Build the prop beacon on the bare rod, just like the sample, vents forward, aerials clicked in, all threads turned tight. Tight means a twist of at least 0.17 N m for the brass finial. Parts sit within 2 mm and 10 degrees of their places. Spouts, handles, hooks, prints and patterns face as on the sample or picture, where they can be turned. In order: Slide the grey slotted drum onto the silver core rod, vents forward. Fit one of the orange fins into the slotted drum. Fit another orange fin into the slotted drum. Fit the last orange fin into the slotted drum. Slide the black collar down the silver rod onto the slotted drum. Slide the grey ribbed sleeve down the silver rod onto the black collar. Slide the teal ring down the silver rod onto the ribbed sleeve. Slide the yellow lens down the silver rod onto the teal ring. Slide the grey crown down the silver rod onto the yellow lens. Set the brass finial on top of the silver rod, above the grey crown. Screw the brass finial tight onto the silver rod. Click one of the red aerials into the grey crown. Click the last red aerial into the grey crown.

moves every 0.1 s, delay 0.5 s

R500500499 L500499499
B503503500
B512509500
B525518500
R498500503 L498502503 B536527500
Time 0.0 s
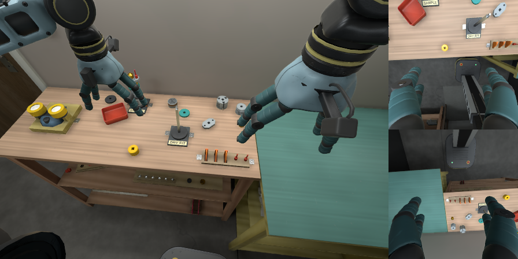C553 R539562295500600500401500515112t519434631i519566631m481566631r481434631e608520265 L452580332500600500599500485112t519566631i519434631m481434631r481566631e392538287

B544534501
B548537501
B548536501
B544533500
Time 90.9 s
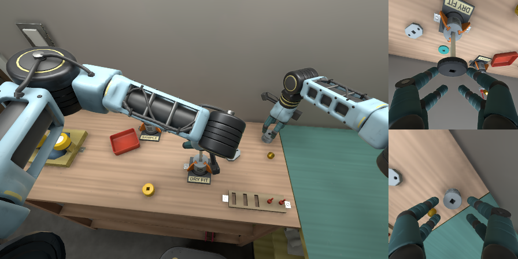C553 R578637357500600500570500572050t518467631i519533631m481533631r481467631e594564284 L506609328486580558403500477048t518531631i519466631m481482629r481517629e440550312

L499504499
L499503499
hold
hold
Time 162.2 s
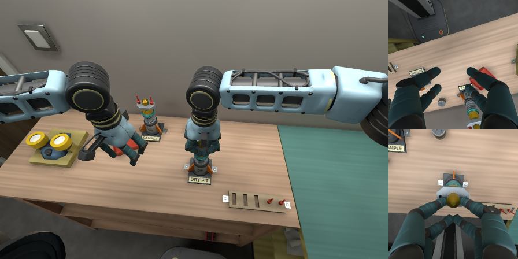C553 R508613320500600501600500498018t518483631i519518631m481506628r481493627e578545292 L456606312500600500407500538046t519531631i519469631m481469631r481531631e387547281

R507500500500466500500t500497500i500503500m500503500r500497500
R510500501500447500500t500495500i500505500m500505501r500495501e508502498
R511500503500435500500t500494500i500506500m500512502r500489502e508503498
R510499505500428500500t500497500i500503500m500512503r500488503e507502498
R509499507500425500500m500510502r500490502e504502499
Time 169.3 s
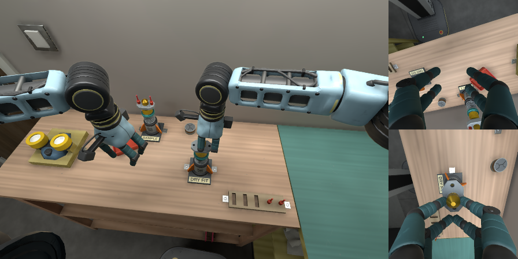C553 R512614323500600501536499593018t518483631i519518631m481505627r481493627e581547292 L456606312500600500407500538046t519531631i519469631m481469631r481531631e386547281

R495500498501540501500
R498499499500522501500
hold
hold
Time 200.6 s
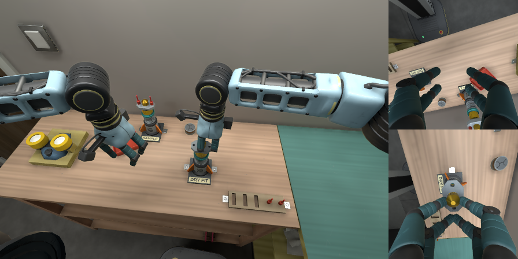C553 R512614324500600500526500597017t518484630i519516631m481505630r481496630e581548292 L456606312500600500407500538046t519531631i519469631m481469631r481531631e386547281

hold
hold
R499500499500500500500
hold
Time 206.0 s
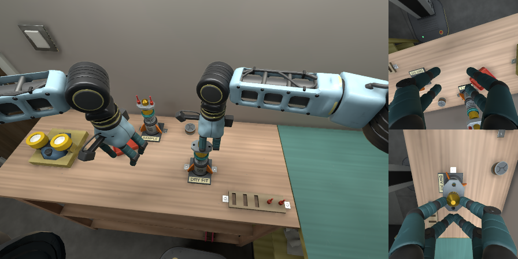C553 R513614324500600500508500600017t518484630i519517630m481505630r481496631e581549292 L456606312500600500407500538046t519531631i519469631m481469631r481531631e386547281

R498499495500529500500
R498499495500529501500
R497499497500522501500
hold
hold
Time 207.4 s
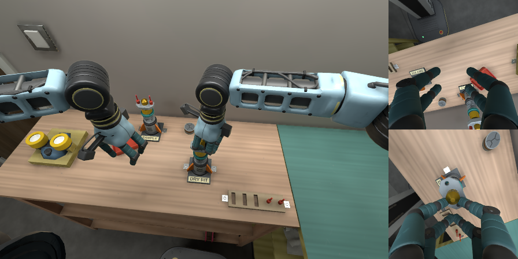C553 R513614322501600499555500584011t517486629i519514629m481505630r481496631e581547292 L456606312500600500407500538046t519531631i519469631m481469631r481531631e386546281

Rt500522487i500467475
R490498504501501500500t500508496i500486491m500478485r500523485
R489497505501503501500t500496501i500505501m500503500r500497500
R489496506501494501500t501494501i500507501m500506500r500494500
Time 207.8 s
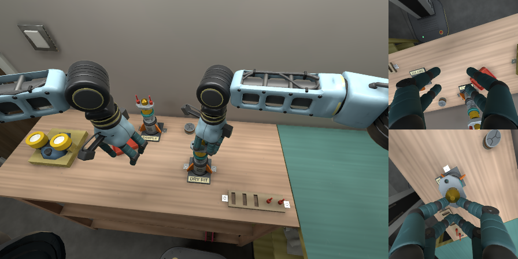C553 R513614321501600499555500584000t518493626i519505626m481505630r481496631e580548292 L455606312500600500407500538046t519531631i519469631m481469631r481531631e385547282

R491497509501477501500t501493501i500507501m500507500r500492500
R492498511501457501500t501487502i500512502m500517500r500483500
R495499512500442500500t501486502i500513502m500516500r500483500e496500501
R498500511500433500500t501487502i500512502m500511500r500488500
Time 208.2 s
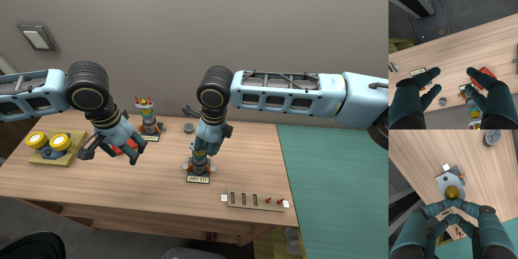C553 R513614322501600499556500583000t517491627i519508627m481507631r481494631e580548292 L455606313500600500407500538046t519531631i519469631m481469631r481531631e385547282

R500499509500429500500t501495502i500506502
R499499508500428501500t500503501i500500501
R497499507500427500500i500497500e492502502
R493500507501427500500t500504500i500497500m500499500r500501500e489501503
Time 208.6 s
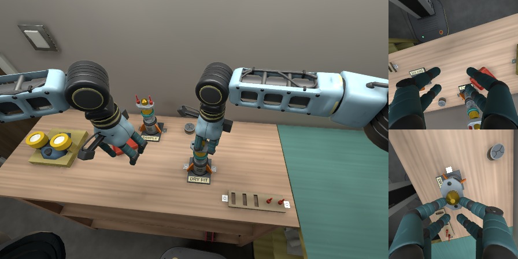C553 R512613324500600500520500598027t518477629i519521629m481520631r481480631e581548291 L456606312500600500407500538046t519531631i519469631m481469631r481531631e386546281

R491500506501427500500e488499503
R490500504500427500500
R490499501500428500500r500501500
R490499498500428500500
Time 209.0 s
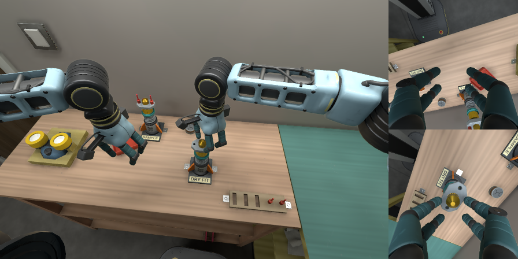C553 R511613328500600500433500574033t518475631i519525631m481525631r481475631e578549292 L456605312500600500407500538046t519531631i519469631m481469631r481531631e386546281

R490499496501428500500e491502502
R490499494501427500500e493500501
R491499492500427500500e494500501
R493500490500427500500e495501501
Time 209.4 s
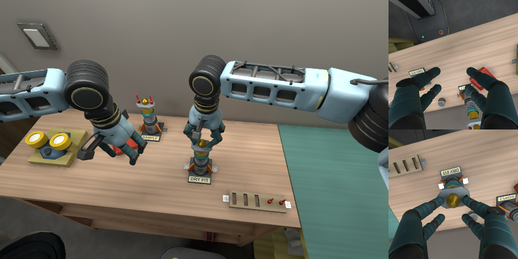C553 R508613329500600500400500498031t519476631i519524631m481524631r481476631e575549293 L456605312500600500407500538046t519531631i519469631m481469631r481531631e387546280

R495499488500427500500e499500500
R498499488500428500500e501501500
R501499487500428500500e504499499
R503500487500428500500
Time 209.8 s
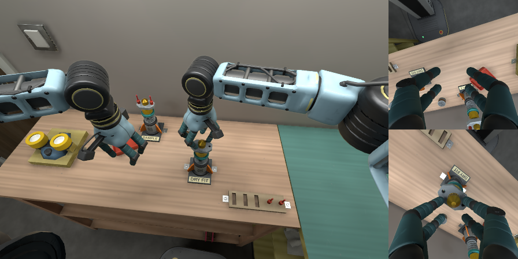C553 R504613328500600500435500424031t519476631i519524631m481524631r481476631e573550294 L456606312500600500407500538046t519531631i519469631m481469631r481531631e386546281

R505500488500427500500
R506500490500434500500
R506499492500445500500
R505499495500462500500
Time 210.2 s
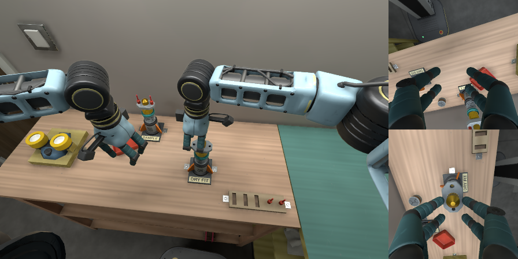C553 R503613324500600500514500401031t519476631i519524631m481524631r481476631e573550294 L456606312500600500407500538046t519531631i519469631m481469631r481531631e387546281

R503499496500479500500
R502500498
Re500497499
hold
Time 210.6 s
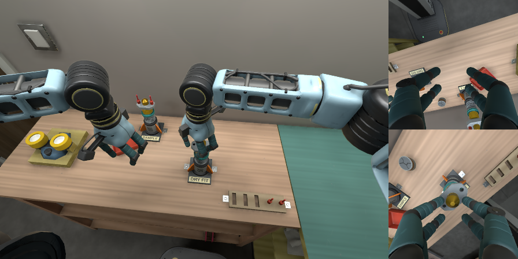C553 R505613321500600500573500432031t519476631i519524631m481524631r481476631e575551293 L456606312500600500407500538046t519531631i519469631m481469631r481531631e386546281

hold
hold
Rt500505500i500495500m500495500r500506500
Rt500511500i500489500m500489500r500511500
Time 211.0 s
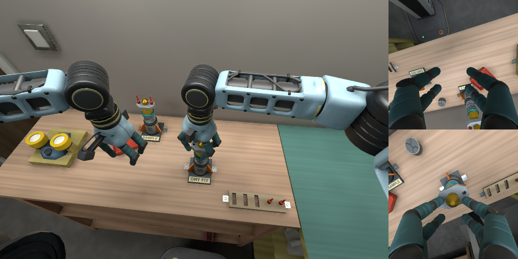C553 R505613321500600500584500446031t519476631i519524631m481524631r481476631e576551293 L456606312500600500407500538046t519531631i519469631m481469631r481531631e386546281

Rt500506500i500495500m500494500r500505500
Rt500502499i500495499m500495499r500505498
Rt500507496i500488495m500490495r500511495
Rt500513494i500479490m500482491r500518491
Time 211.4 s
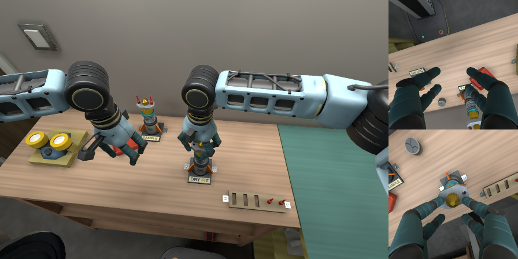C553 R505613321500600500584500446029t519478631i519523631m481523631r481477631e576550293 L456606312500600500407500538046t519531631i519469631m481469631r481531631e386546281

R501499499500502500500i500481491m500485493
R499499500500514500500t500515494i500479491m500489495r500511495
R497499502501529500500t500515495m500491497
R496499504501545500500
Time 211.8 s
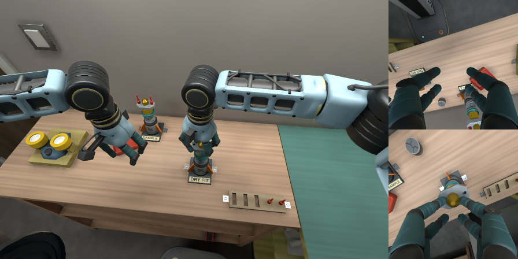C553 R505613321500600500584500446020t519481631i519518631m481514629r481487629e576550293 L456606312500600500407500538046t519531631i519469631m481469631r481531631e387546281

R496499506501556500500e493499501
R497499507500563501500e491497502
R498499509500564500500
R499499508500556500500
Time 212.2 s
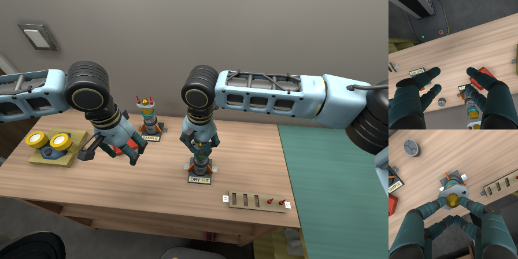C553 R505614321500600500576500435018t518482630i519517630m481506626r481495626e576550293 L456606312500600500407500538046t519531631i519469631m481469631r481531631e386546281

R500499505500544500500
R499499502500527501500
hold
hold
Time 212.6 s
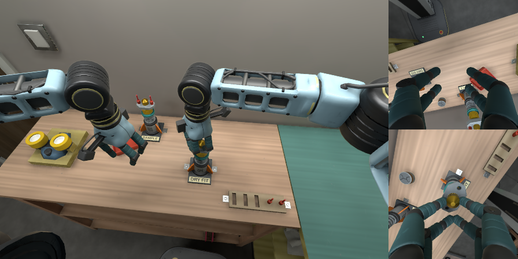C553 R503613324500600500519500402018t518483630i519517630m481506627r481494626e573550293 L456606312500600500407500538046t519531631i519469631m481469631r481531631e386546281

hold
R498499499
hold
R500499499500500500500
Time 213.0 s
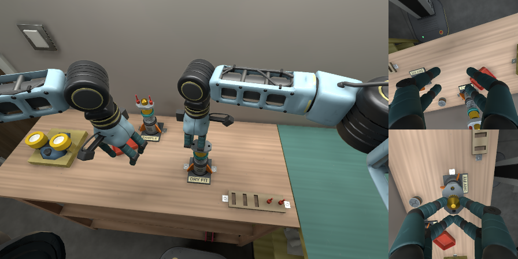C553 R503613326500600500480500402017t518484630i519517630m481506627r481494626e572550294 L456606312500600500407500538046t519531631i519469631m481469631r481531631e386546281

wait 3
Rt500511496i499480492m500492496r500508496
R498499499t500505498i500491497m500496498r500504498
R497499499t500499500i500501500m500501500r500499500
Rt500497500i500502500m500503500r500497500
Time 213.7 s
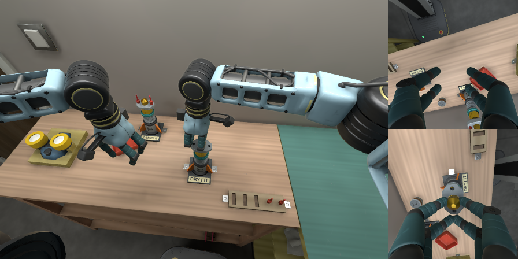C553 R504613326500600500478500402017t518484630i519517630m481506627r481494626e573550294 L456606312500600500407500538046t519531631i519469631m481469631r481531631e386546281

Rt500496500i500504500m500505500r500495500
R499499498501500500500t500494500i500506500m500511502r500490502
Rm500512503r500488503
Ri500502500m500511503r500489503
Rm500507502r500492502
Rm500505501
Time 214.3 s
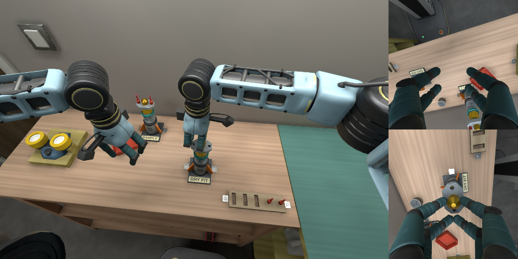C553 R503613326500600500478500402023t518481630i519520631m481508627r481492627e572550294 L456606312500600500407500538046t519531631i519469631m481469631r481531631e386546281

Rt500500501m500503501r500497501
hold
hold
hold
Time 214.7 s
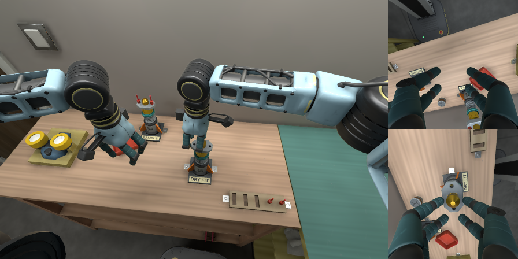C553 R503613326500600500478500402033t518476630i519525631m481521630r481479630e572550294 L456606312500600500407500538046t519531631i519469631m481469631r481531631e386546281

R511495497
R522491494
R535486491
R545485488
R552492481499500500500
R555503473e551497477
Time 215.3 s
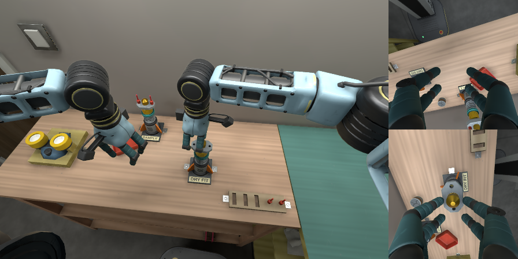C553 R504613326500600500478500402032t518476631i519524631m481524631r481476631e573550293 L456606312500600500407500538046t519531631i519469631m481469631r481531631e387546281

R556518466499501500500
R556529462
R556537460
R556540459499501499500
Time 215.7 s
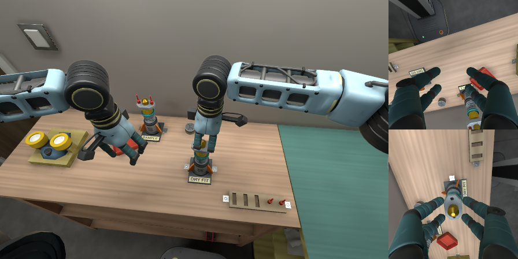C553 R515609323500600501478501402032t518476631i519524631m481524631r481476631e587548290 L456606312500600500407500538046t519531631i519469631m481469631r481531631e386546281

R555541459
R553540461499501499500
R544539466499501500500
R534537474e520508468
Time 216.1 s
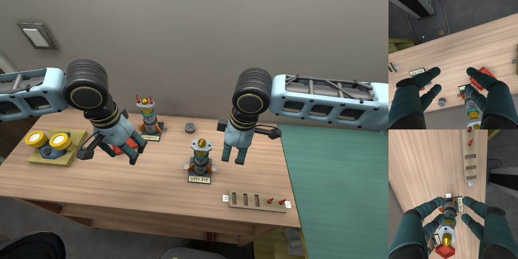C553 R533614313499600501477501403032t518476631i519524631m481524631r481476631e605550279 L456605312500600500407500538046t519531631i519469631m481469631r481531631e386546280

R520530484e509507483
R510523492
R503514497
R501507499
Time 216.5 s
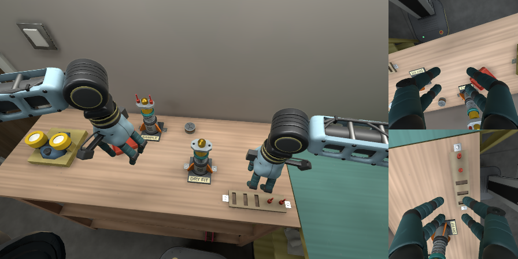C553 R551628300500600500477500403032t518476631i519524631m481524631r481476631e618555263 L456605312500600500407500538046t519531631i519469631m481469631r481531631e386546281

hold
hold
hold
hold
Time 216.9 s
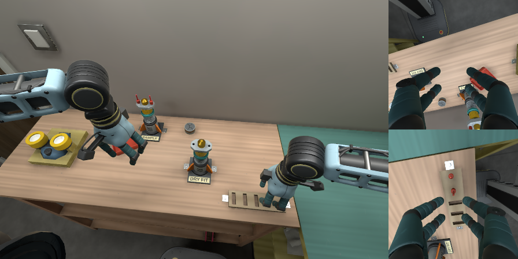C553 R558639295499600500476500403032t518476631i519524631m481524631r481476631e621558259 L456606312500600500407500538046t519531631i519469631m481469631r481531631e386546281

hold
hold
hold
R499500499
hold
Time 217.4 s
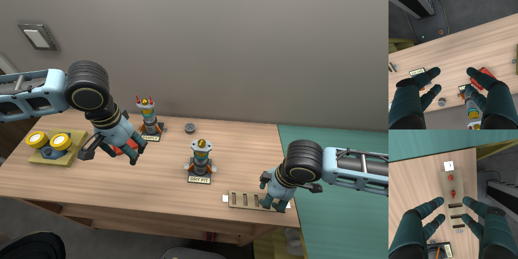C553 R559640295500600500476500403032t518476631i519524631m481524631r481476631e621558259 L456606312500600500407500538046t519531631i519469631m481469631r481531631e386546281

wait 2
R499507499t500506500i500495500m500495500r500504500
R499514499
R499522499m500495500r500504500
R500524499t500503499i500497499m500496499r500503499
R500521498t500508498i500489497m500489497r500511497
R500515499t500503499i500497499m500497499r500502499
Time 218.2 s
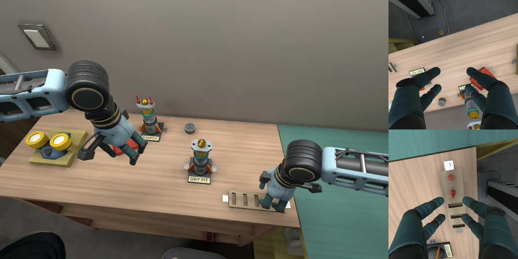C553 R558641295500600500476500403030t518477631i519523631m481523631r481477631e621559259 L456606312500600500407500538046t519531631i519469631m481469631r481531631e386546281

R500509499t500498501i500501501m500502501r500499501
hold
hold
hold
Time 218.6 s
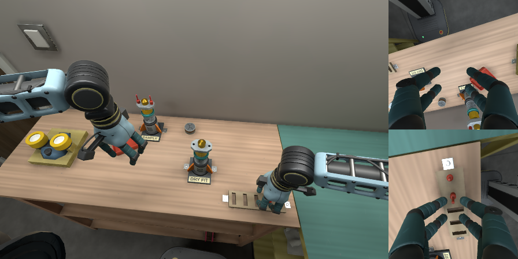C553 R558649294500600500476499403013t518486630i519515629m481514630r481485629e619562261 L456606312500600500407500538046t519531631i519469631m481469631r481531631e386546281

hold
hold
hold
Rt500506500i500495500m500495500r500504500
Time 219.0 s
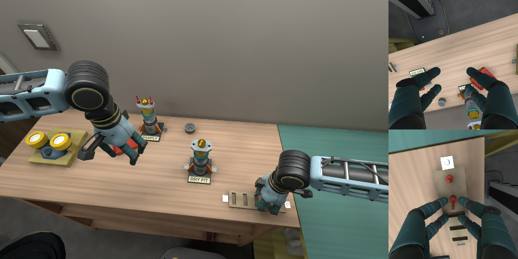C553 R558651295500600500476500403019t518482631i519518631m481518631r481482631e619563261 L456606312500600500407500538046t519531631i519469631m481469631r481531631e386546281

hold
Rt500506499m500495500r500504500
Rt500506499i500495500m500495500r500504500
Rt500502500i500499500m500495500r500504500
Rt501500500i500500499m500495500r500504500
Rm500495500r500504501
Rm500495500r500504501
Rr500505500
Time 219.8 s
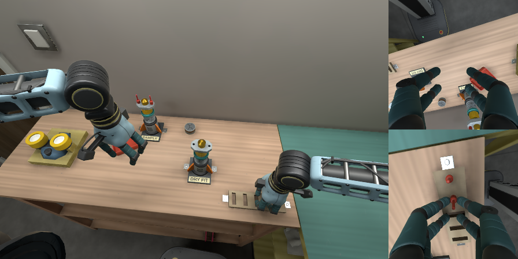C553 R558651295500600500476500403009t518489631i519514631m481512631r481487631e619563261 L456606312500600500407500538046t519531631i519469631m481469631r481531631e386546281

Rt500506498i500493498m500493497r500508497
Rt499517491i500476488m500477485r500524485
Rt499526484i500463475m500464471r500536471
R500494499t500528482i500460471m500462467r500538467
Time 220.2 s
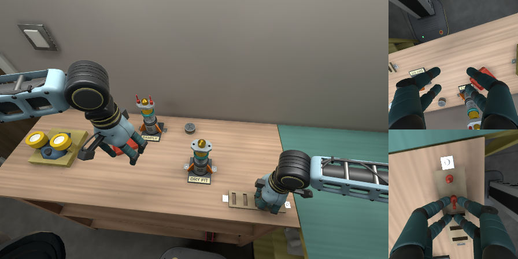C553 R558650295500600500476500403010t519488631i519514631m481506631r481491632e619563261 L456606312500600500407500538046t519531631i519469631m481469631r481531631e386546281

R499483499t500526483i500461470
R492469503
R479457510t500523486i500463474m500465471r500535472
R463451518t501524485i500462472m500464469r500536470e482482531
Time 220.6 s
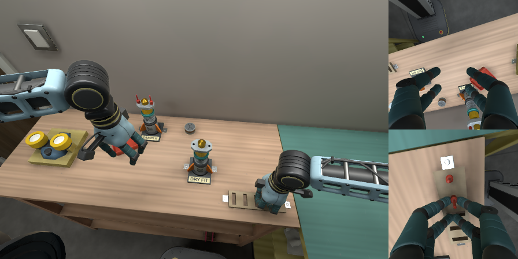C553 R558651295500600500476500403005t518491630i519512630m481504630r481494631e619563261 L456606312500600500407500538046t519531631i519469631m481469631r481531631e386546281

R451449525500500500500t501525484i500461470m500463467r500537468
R444450529
R441451529
R441451529
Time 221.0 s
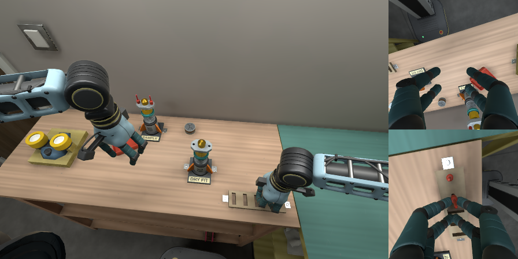C553 R556642296500600500476500403004t518492629i519512630m481504630r481495630e618560262 L456606312500600500407500538046t519531631i519469631m481469631r481531631e386546281

R441451528501500501500
R441451529
R441451529e445480528
R441455529e441481524
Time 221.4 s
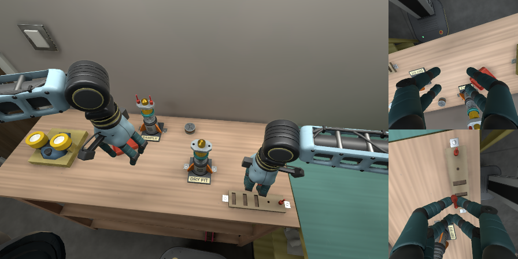C553 R538625305500600500476500403004t519492629i519512630m481504630r481495630e607554276 L456606312500600500407500538046t519531631i519469631m481469631r481531631e386546281

R441461530e438482519
R447480526e444491513
R460507520501500502500
R475526512
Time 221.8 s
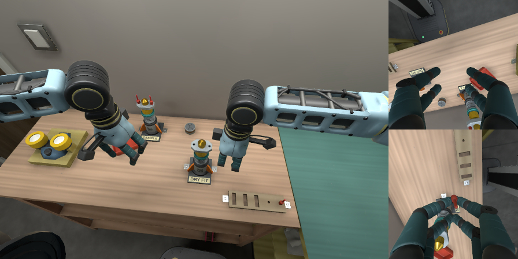C553 R521611314500600500476500403004t519492629i519512630m481504630r481495630e590549288 L456606312500600500407500538046t519531631i519469631m481469631r481531631e386546281

R489530506
R498523503
R501513500
R501506499t500520489i499466476m500468475r500532475
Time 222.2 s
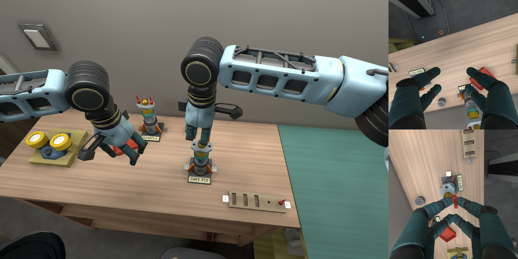C553 R501600324500600500476500403004t519492629i519512630m481504630r481495630e570545294 L456606312500600500407500538046t519531631i519469631m481469631r481531631e387546281

R501502499t500514493i499473484m500475483r500525483
Rt500510496i499480489m500482489r500518489
hold
Ri499480490
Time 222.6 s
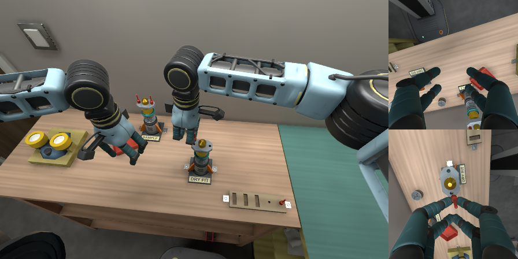C553 R497608326498600500476500403004t519492629i519512630m481504630r481495630e567549294 L456605312500600500407500538046t519531631i519469631m481469631r481531631e386546281

hold
hold
hold
hold
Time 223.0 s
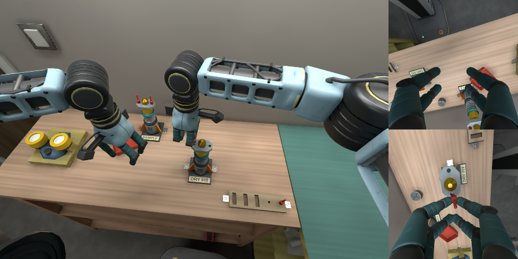C553 R497609327498600501476500403005t519490630i519512630m481504630r481494630e567549294 L456605312500600500407500538046t519531631i519469631m481469631r481531631e387546281

hold
R502500498
hold
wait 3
R501500499500500499500
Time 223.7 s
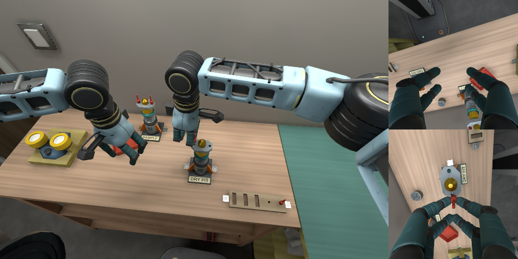C553 R497609327498600501476500403005t519490630i519512630m481504630r481494630e567549294 L456605312500600500407500538046t519531631i519469631m481469631r481531631e387546281

R501501500500500498500
R502502501499500497500
R502504501
R501505500
R501506499
R501506499
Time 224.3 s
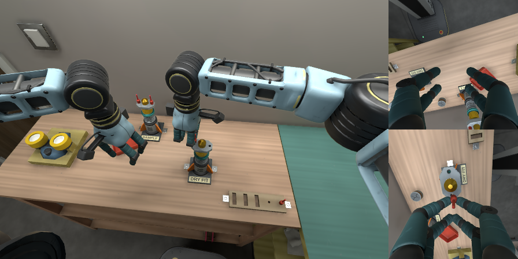C553 R497609326499600500476500403005t519490630i519512630m481504630r481494630e567549294 L456605312500600500407500538046t519531631i519469631m481469631r481531631e387546281

R501506498
R501506498
R501508498t500515493i499476487m500477486r500523486
R502509499t500518491i499473484m500473482r500527482
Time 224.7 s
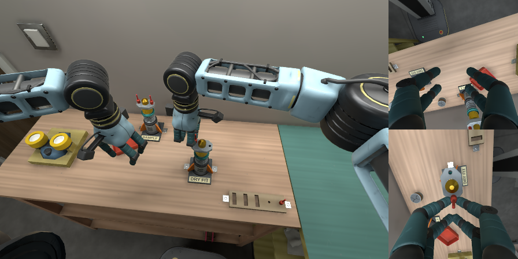C553 R497611327501600499476500403005t519490630i519512630m481504630r481494630e566550294 L456605312500600500407500538046t519531631i519469631m481469631r481531631e387546281

R502510499t500521489i499469480m500470478r500531478
Rt500523487i499466477m500467474r500534474
Rt500525485i499463473m500464470r500536470
Rt500526484i499462471m500463468r500538468
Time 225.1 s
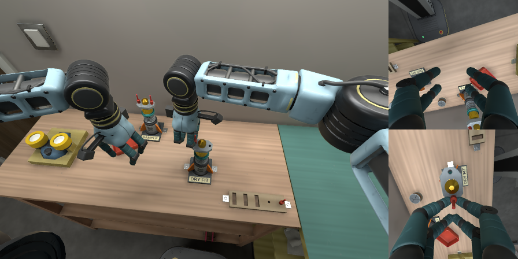C553 R497612327501600500476500403005t519490630i519511629m481504630r481494630e565551295 L456605312500600500407500538046t519531631i519469631m481469631r481531631e387546281

Ri499462471
Ri499462471
hold
R503505498i499462471
